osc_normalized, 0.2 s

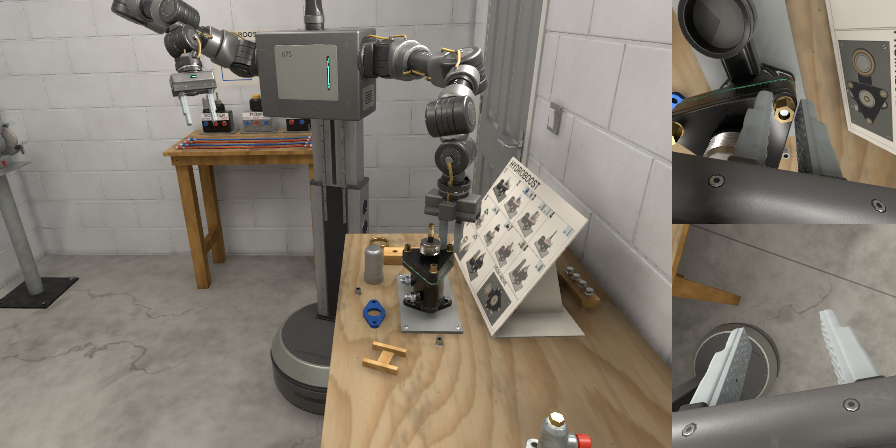R 508 -136 384, 28 33 -90, 77 -64 0, 56. L 578 545 148, 0 0 -100, 16 99 0, 20. Base. Camera 1542 676 630, -84 -35 -41, -37 93 -3

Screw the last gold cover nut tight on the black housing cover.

[0.000, 0.000, 0.000, 0.000, 0.000, 0.000, -0.01, 0.000, 0.000, 0.000, 0.000, 0.000, 0.000, 0.95, 0.000, 0.000, 0.000]
